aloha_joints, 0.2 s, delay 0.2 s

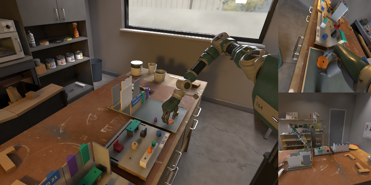R joints 48 96 -93 118 90 -14 -27, 334 -328 39, -1 0 -100, 78 62 0, 43, tips 15 19 124, 24 77 125, 6 77 125, -10 41 57, -22 41 51. Torso joints 802. Base. Camera 536 458 656, -2 -87 -49, -100 0 2
[0.831, 1.673, -1.620, 2.068, 1.568, -0.241, -0.473, 0.45, 0.015, 0.019, 0.124, 0.024, 0.077, 0.125, 0.006, 0.077, 0.125, -0.010, 0.041, 0.057, -0.022, 0.041, 0.051, 0.802, 0.000, 0.000, 0.000]

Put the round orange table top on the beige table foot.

[0.914, 1.650, -1.641, 2.203, 0.825, -0.356, 0.437, 0.29, 0.016, 0.031, 0.122, 0.023, 0.071, 0.124, 0.006, 0.071, 0.124, -0.011, 0.043, 0.056, -0.022, 0.042, 0.051, 0.802, 0.000, 0.000, 0.000]
